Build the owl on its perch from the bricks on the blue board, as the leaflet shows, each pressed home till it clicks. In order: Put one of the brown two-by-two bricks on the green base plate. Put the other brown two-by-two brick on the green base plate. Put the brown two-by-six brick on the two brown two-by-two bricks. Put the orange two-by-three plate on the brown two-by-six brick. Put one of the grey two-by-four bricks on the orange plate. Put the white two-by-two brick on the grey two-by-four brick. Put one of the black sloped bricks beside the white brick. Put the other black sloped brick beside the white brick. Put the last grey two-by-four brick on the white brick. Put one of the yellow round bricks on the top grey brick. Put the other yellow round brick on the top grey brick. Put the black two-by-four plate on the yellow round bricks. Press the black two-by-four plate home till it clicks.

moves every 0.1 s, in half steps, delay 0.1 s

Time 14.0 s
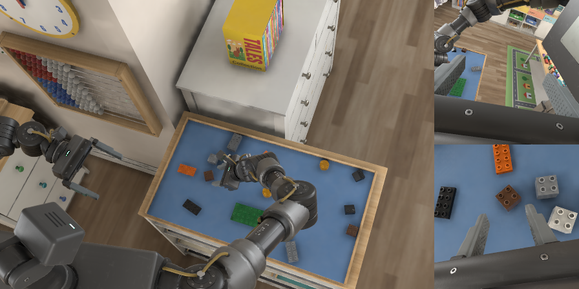C564 R446892402438575523535501594052e511798342 L396774361586528458460489409110e285789373

R487500506503538501500
R489502505500540500500
R489502505500540500500
R487500504500538500500
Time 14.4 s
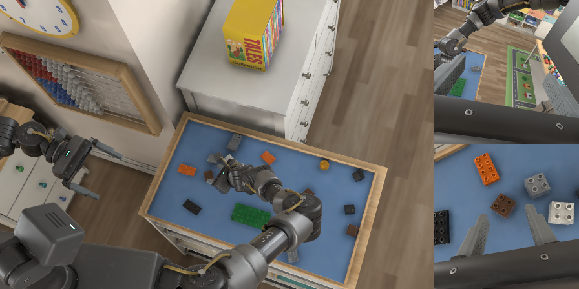C564 R443892404448575541562500578052e513805333 L396774361586528458460489409110e285789373

R487500504502538499500
R488500504502538499500
R488502504501538502500
R491502504501540502500
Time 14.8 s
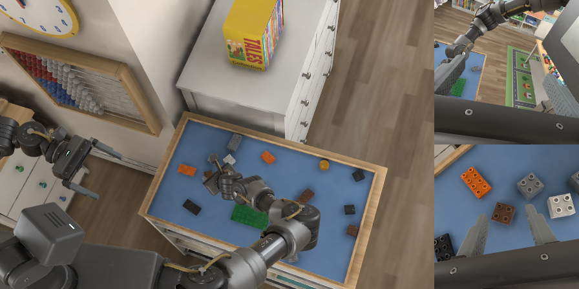C564 R440892405461575554581500558052e511810329 L396774361586528458460489409110e285789373

R491502504502540499500
R490502503502538499500
R490500503502538499500
R490500503500534500500
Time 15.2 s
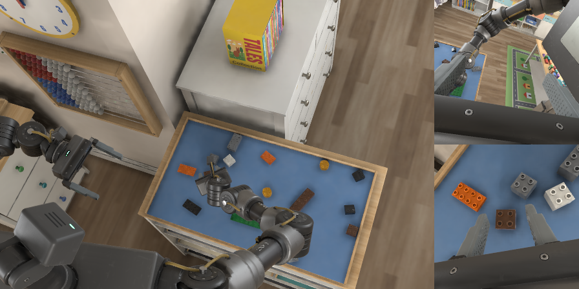C564 R439892407478575563594500533052e505816327 L396774361586528458460489409110e285789373

R491502500500530500500
R496500500502518499500
hold
hold
